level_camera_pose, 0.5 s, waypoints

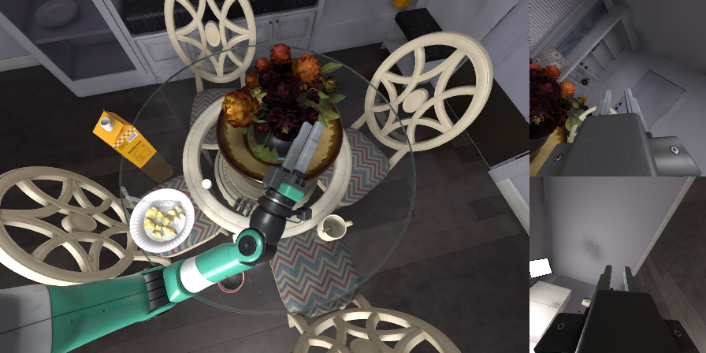R -250 720 -590, -92 0 -39, -10 96 25, 22. L 90 378 244, 43 -27 86, 47 -75 -47, 25. Base. Head 42 69. Camera 861, 0 93 36, 100 0 0
R438680102408500461490596525022 L522594311543473586547425453025 B500500500 E500500

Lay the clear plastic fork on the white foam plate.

R438680102408501461490596525022 L477577332520446582559440446028
